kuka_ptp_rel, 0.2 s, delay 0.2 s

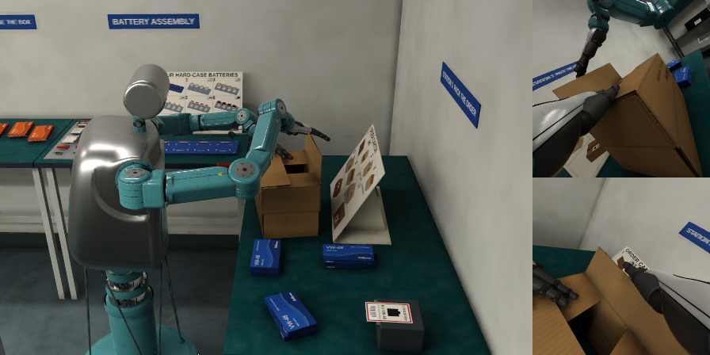R joints 100 6 -63 76 54 -81 50, 624 56 259, 6 17 -98, 95 28 10, 29, tips 56 104 74, 27 143 97, 4 153 102. L joints 60 59 -43 101 108 -50 -33, 551 207 139, 14 -41 -90, -52 75 -42, 29, tips 56 -104 74, 27 -143 98, 4 -152 104. Torso joints 219. Base. Camera 221 -1725 1066, 14 88 -45, 99 -16 -1

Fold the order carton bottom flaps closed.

R: PTP_REL {A1 -0.97, A2 1.13, A3 -0.23, A4 3.75, A5 -0.96, A6 -0.45, A7 1.70}
R: GRIP(28.7)
L: PTP_REL {A1 0.04, A2 -0.08, A3 -0.02, A4 -0.12, A5 -0.01, A6 -0.05, A7 -0.03}
L: GRIP(26.3)
L: SET_thumb({thumb_x -2.0, thumb_y -0.3, thumb_z 0.6})
L: SET_index({index_x -0.4, index_y -1.2, index_z -1.1})
L: SET_middle({middle_x 0.8, middle_y -0.2, middle_z -2.0})
